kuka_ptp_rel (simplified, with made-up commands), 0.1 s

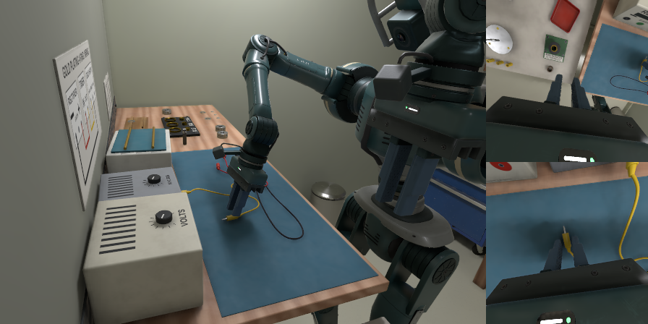R joints 112 16 -125 102 -93 54 -101, 484 -44 32, 30 4 -95, 13 -99 0, 20. L joints 138 63 -112 101 -69 103 -143, 417 339 275, 9 0 -100, 0 -100 0, 20. Torso joints 487. Base. Camera 702 568 453, -33 -85 -41, -94 34 5

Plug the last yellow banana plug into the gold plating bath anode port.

R: PTP_REL {A1 -0.23, A2 -0.03, A3 -0.14, A4 0.04, A5 -0.34, A6 -0.16, A7 0.25}
